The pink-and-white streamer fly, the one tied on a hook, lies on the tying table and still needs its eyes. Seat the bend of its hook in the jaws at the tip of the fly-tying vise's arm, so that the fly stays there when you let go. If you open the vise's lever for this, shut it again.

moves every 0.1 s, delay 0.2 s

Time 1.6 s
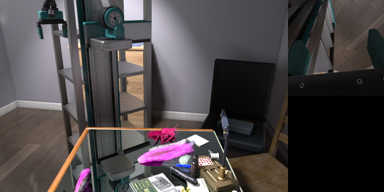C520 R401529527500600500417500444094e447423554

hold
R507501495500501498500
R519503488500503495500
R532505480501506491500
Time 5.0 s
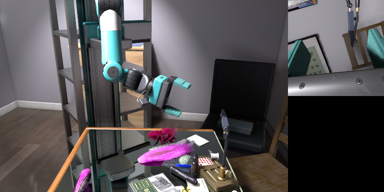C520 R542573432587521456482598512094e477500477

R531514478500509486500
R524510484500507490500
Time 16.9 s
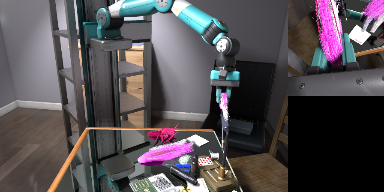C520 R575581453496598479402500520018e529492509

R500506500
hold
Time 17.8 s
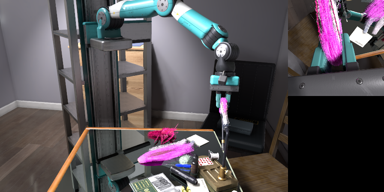C520 R575585453496598479402500520018e529495508

hold
hold
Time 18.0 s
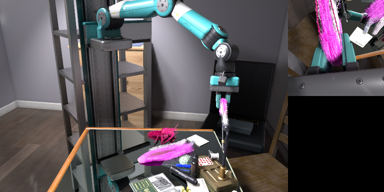C520 R575585453496598479402500520018e529495508

R500500501500500500517
hold
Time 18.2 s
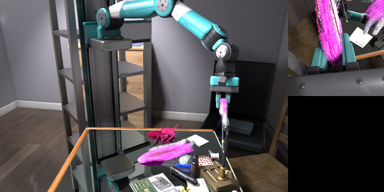C520 R575585453496598479402500520018e529495508

hold
hold
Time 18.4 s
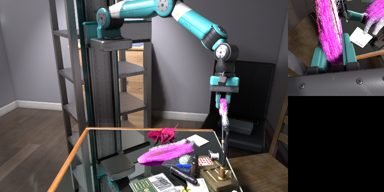C520 R575585453496598479402500520035e529495508

R500495501
R500488502
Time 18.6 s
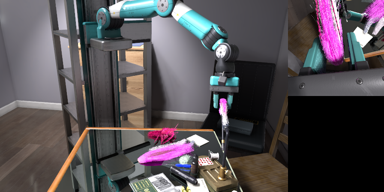C520 R575585453496598479402500520035e529495508

R501481504
R501477506
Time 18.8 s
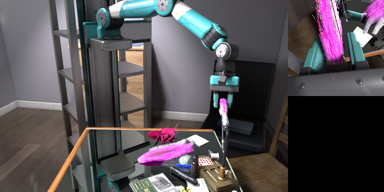C520 R575582453496598479402500520035e529493509

R501476507
R501479505
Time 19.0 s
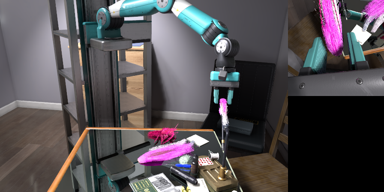C520 R575577455496598479402500520035e529489510

R501487503
hold
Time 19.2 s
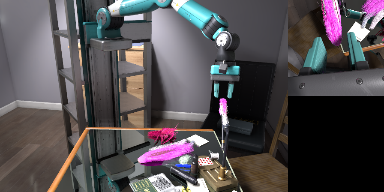C520 R576574456496598479402500520035e528485511

hold
hold
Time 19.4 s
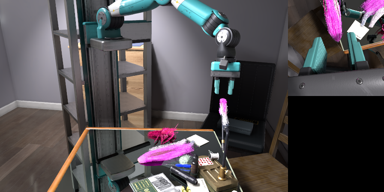C520 R576572456496598479402500520035e528484511

hold
R492498499501500496500
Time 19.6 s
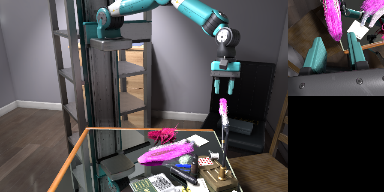C520 R576572456496598479402500520035e528484511

R484497499501501491500
R475497497501501486500
R473501497501501483500
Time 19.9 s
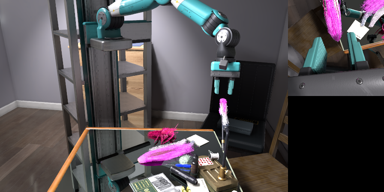C520 R574572456499598480402504520035e525479510

R470506494501501482500
R473512493501501482500
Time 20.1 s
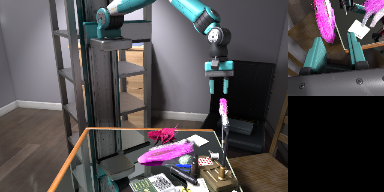C520 R567572455513597480404517521035e519473507

R477518492501501482500
R480522491501501482500
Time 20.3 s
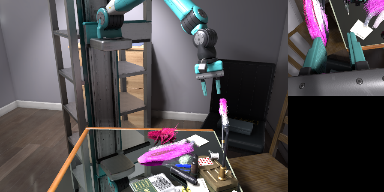C520 R563573454522596480406526521035e513470503

R486526491501500482500
R489528490501500482500
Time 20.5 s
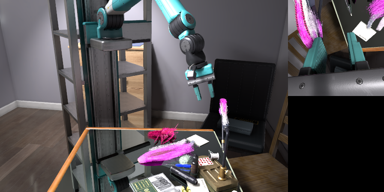C520 R558577452535592481410538522035e508472498

R493531490501501482500
R497531489501501482500
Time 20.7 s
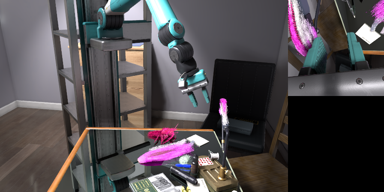C520 R555585450549585482418552523035e503478492

R501531489501500482500
R504531490501500482500
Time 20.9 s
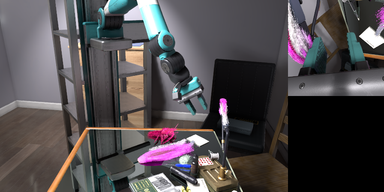C520 R554591447559579482425562524035e500486487

R509531491501501482500
R513530491501501482500
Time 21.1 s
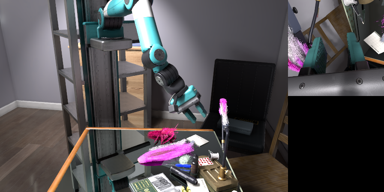C520 R554596446567572482432569525035e496497483

R515527492500501482500
R516522493500500482500
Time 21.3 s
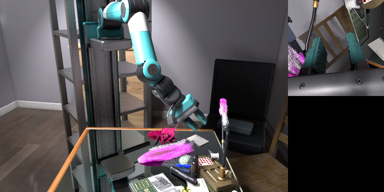C520 R557604443577561482444578527035e494509481

R516519496500500488500
R515516497
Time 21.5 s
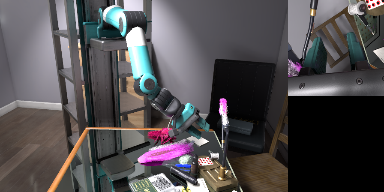C520 R560607442583553482452584527035e492522481

R520513496
R523510495
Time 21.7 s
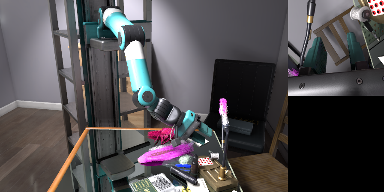C520 R564612441586547482458587527035e492529483

R519504495
R511498494
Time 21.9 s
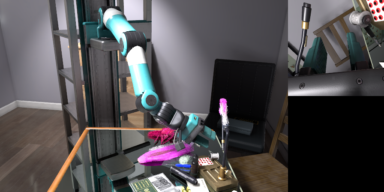C520 R567614440586547482458587527035e494535485

R503493491
R500490490
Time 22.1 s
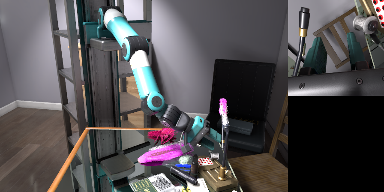C520 R571614439586547482458587527035e495537487

R498486489
R498485489
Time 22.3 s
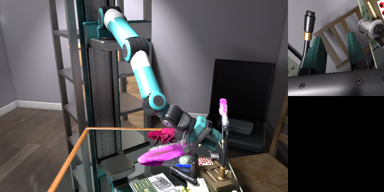C520 R571613437586547482458587527035e495536486

R498485491
R499487493
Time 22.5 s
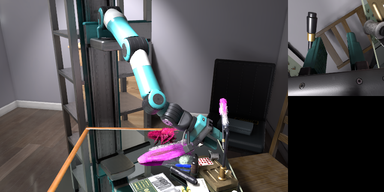C520 R570609434586547482458587527035e494535485

R499489495
R500492497
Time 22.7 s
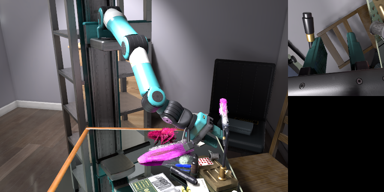C520 R570606433586547482458587527035e494532485

hold
hold
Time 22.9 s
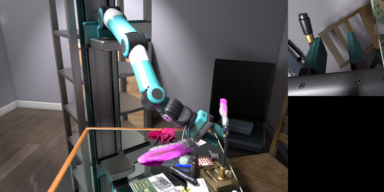C520 R570604432586547482458587527035e494531484

hold
R492501502
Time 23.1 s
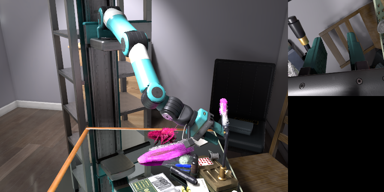C520 R570604432586547482458587527035e494531484

R483501504
R473497505
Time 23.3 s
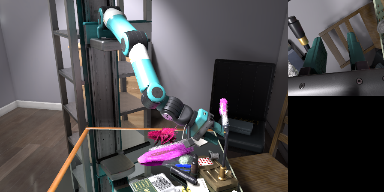C520 R568604432586547482458587527035e494530484

R465491507
R460484508
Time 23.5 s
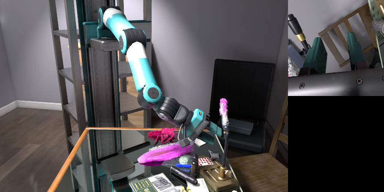C520 R562603434586547482458587527035e491526482

R461478509
R468477507
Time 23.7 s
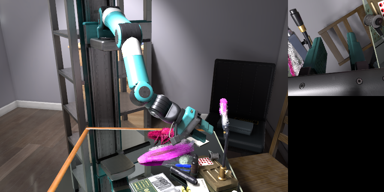C520 R553600435586547481458587527035e486519479

R474479506
R485487503
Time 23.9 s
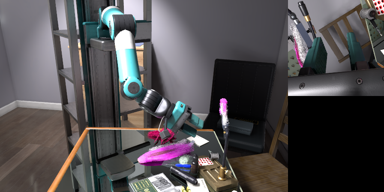C520 R547595437586547481458587527035e482512477

hold
hold
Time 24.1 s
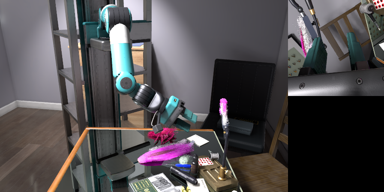C520 R544593437586547481458587527035e479508477

hold
hold
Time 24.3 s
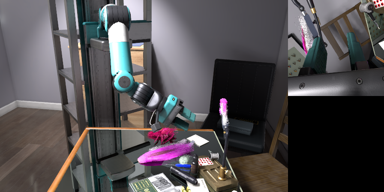C520 R544593437586547482458587527035e479508477

hold
hold
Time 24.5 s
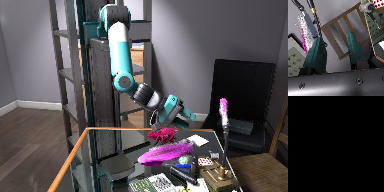C520 R544593437586547482458587527035e479508477

hold
hold
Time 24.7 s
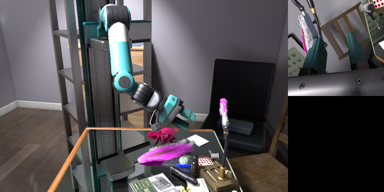C520 R544593437586547482458587527035e479508477

hold
hold
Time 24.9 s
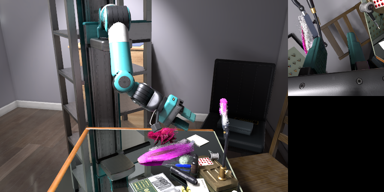C520 R544593437586547482458587527035e479508477

done
